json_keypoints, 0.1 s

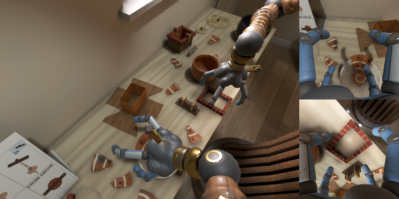R 362 -204 82, 0 -1 -100, 39 92 0, 134, tips 0 -76 179, 93 0 179, 0 77 179, -93 0 179. L 645 177 175, 76 -19 -62, 23 -82 53, 146, tips 0 83 179, 82 0 179, 0 -82 179, -83 0 179. Base. Camera 546 334 720, 17 -53 -83, -96 -29 -2
{"right": {"points": [361.5, -203.4, 202.1, 331.9, -275.2, 82.5, 391.4, -132.9, 81.7], "thumb": [0.0, -76.4, 178.7], "index": [92.5, -0.2, 178.7], "middle": [-0.4, 77.5, 178.7], "ring": [-92.9, 0.2, 178.7]}, "left": {"points": [554.1, 200.0, 249.1, 664.2, 109.4, 218.6, 626.5, 244.9, 130.7], "thumb": [0.0, 83.2, 179.3], "index": [82.1, 0.1, 179.3], "middle": [0.1, -82.2, 179.1], "ring": [-82.6, 0.0, 179.4]}, "base": [0.0, 0.0, 0.000]}

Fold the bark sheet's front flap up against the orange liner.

{"right": {"points": [362.4, -204.0, 194.4, 332.7, -276.0, 74.7, 392.4, -133.2, 74.0], "thumb": [0.0, -76.3, 178.6], "index": [92.4, -0.2, 178.8], "middle": [-0.4, 77.8, 178.8], "ring": [-92.5, 0.2, 178.8]}, "left": {"points": [554.1, 199.9, 249.2, 664.3, 109.3, 218.6, 626.5, 244.9, 130.7], "thumb": [0.0, 83.0, 179.4], "index": [82.5, 0.1, 179.3], "middle": [0.1, -82.5, 179.0], "ring": [-82.7, 0.0, 179.4]}, "base": [-0.1, 0.0, 0.000]}
